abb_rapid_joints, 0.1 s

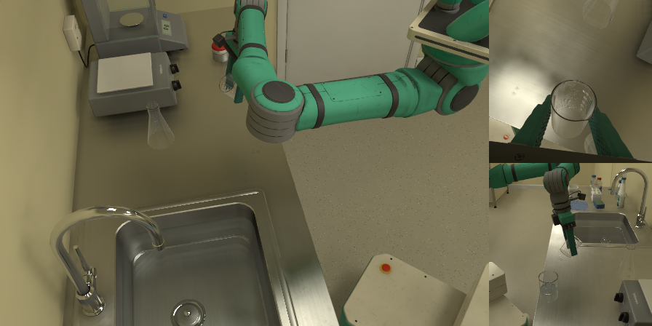R joints -62 99 86 116 -87 -92 -116, 598 111 1047, 15 15 -98, 87 -48 6, 54. Camera -90 969 1966, 41 -53 -75, -82 -57 -4
MoveAbsJ [-61.7,98.7,86.0,115.7,-87.2,-91.9,-115.6], vmax, fine, tool0;
g_MoveTo 54.4;

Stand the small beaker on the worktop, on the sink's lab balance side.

MoveAbsJ [-62.3,101.2,89.4,119.5,-80.3,-93.0,-118.4], vmax, fine, tool0;
g_MoveTo 44.4;
